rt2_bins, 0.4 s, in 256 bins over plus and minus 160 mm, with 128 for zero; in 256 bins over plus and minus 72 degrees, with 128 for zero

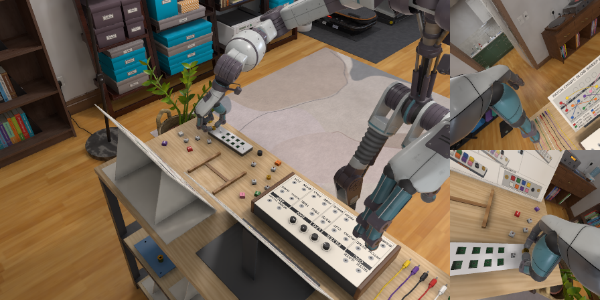R 628 -364 23, -19 7 -98, 95 -25 -20, 2, tips 23 41 133, 27 72 136, 9 54 79. L 771 487 483, 0 0 -100, -100 0 0, 119, tips 22 14 152, 30 -130 154, 6 -130 154. Base. Camera 1186 668 936, -38 -65 -66, -86 52 -1

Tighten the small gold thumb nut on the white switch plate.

0 127 129 128 127 128 65 255 128 128 128 128 128 128 128 128 128 128 128 128 128 128 128 0 128 128 128 128 128 128 128 128 128 128 128 128
